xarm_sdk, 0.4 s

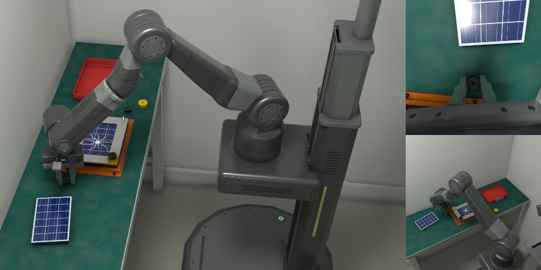R 610 163 17, 0 0 -100, 98 21 0, 24. Base. Camera 167 1401 1376, 3 -74 -68, -100 -8 4
arm.set_servo_cartesian([610.4, 163.5, 17.4, 179.8, 0.2, 102.0])
arm.set_gripper_position(184)
base.move(0.0, 0.0, 0.0)

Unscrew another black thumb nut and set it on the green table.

arm.set_servo_cartesian([610.2, 163.2, 16.3, 180.1, 0.2, 102.3])
arm.set_gripper_position(292)
